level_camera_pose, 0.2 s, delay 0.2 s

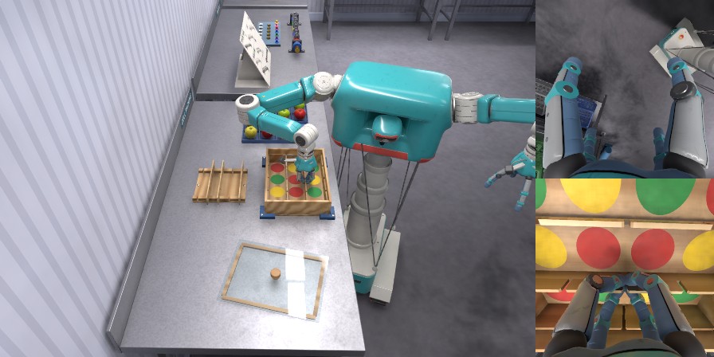R 141 1029 1132, 4 100 1, 70 -4 72, 2, tips 0 -7 121, 8 0 122, 0 8 122, -8 0 122. L 700 772 805, 0 100 0, -94 0 34, 126, tips 0 73 123, 73 0 123, 0 -73 123, -73 0 123. Base. Camera 1067, 0 67 74, 100 0 0
R535757533504600501570496572002t500500500i500500500m500500500r500500500 L675693451500600500406500534126t500500500i500500500m500500500r500500500 B500500500

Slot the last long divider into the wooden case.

R535757533504600501570496572010t500495500i505500500m500504500r495500500
